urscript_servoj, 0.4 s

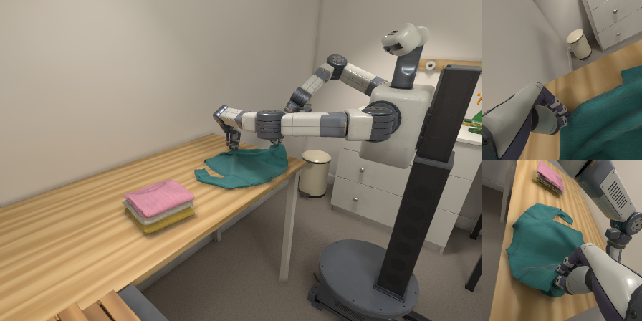R joints 111 5 -109 101 -102 42 -128, 460 160 875, 0 0 -100, 58 82 0, 0, tips 15 40 125, 22 52 126, 4 52 125, -12 47 122, -28 49 109. L joints 86 30 -95 51 124 -62 -63, 691 175 796, 0 0 -100, -28 96 0, 0, tips 14 -39 125, 21 -51 126, 2 -47 124, -13 -47 122, -28 -49 109. Torso joints 553. Base. Camera -99 1161 1315, 55 -72 -42, -79 -61 1
servoj([1.9459, 0.0924, -1.9061, 1.7686, -1.7716, 0.7361, -2.2345]) # right
rq_move(255) # right
set_thumb([0.015, 0.040, 0.125]) # right
set_index([0.022, 0.052, 0.126]) # right
set_middle([0.004, 0.052, 0.125]) # right
set_ring([-0.012, 0.047, 0.122]) # right
set_little([-0.028, 0.049, 0.109]) # right
servoj([1.5017, 0.5184, -1.6527, 0.8916, 2.1643, -1.0878, -1.0960]) # left
rq_move(255) # left
set_thumb([0.014, -0.039, 0.125]) # left
set_index([0.021, -0.051, 0.126]) # left
set_middle([0.002, -0.047, 0.124]) # left
set_ring([-0.013, -0.047, 0.122]) # left
set_little([-0.028, -0.049, 0.109]) # left
set_torso([0.553])
set_base([0.000, 0.000, 0.0000])

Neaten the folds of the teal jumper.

servoj([1.9452, 0.0930, -1.9062, 1.7671, -1.7697, 0.7354, -2.2374]) # right
set_thumb([0.019, 0.076, 0.105]) # right
set_index([0.019, 0.030, 0.116]) # right
set_middle([0.005, 0.043, 0.120]) # right
set_ring([-0.012, 0.048, 0.122]) # right
set_little([-0.028, 0.050, 0.109]) # right
servoj([1.5019, 0.5017, -1.6460, 0.8640, 2.1685, -1.1099, -1.1060]) # left
set_thumb([0.020, -0.076, 0.106]) # left
set_index([0.019, -0.029, 0.116]) # left
set_middle([0.005, -0.039, 0.120]) # left
set_base([0.000, 0.000, 0.0001])
